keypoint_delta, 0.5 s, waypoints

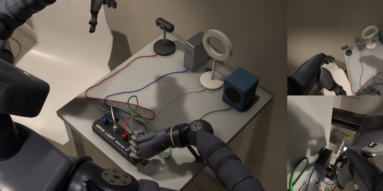R -59 1033 692, -62 44 65, -70 6 -71, 0, tips 18 35 106, 19 55 108, 7 45 62, -10 43 56, -22 42 51. L -134 753 929, 0 100 0, -43 0 -90, 96, tips 15 12 123, 21 -106 124, 4 -106 125, -13 -107 122, -28 -104 102. Camera 1090, -2 77 64, 100 2 0

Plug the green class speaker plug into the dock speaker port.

R504507496504500503498501497t501508496i502493495m500500501r500500500l500500500 L500500500
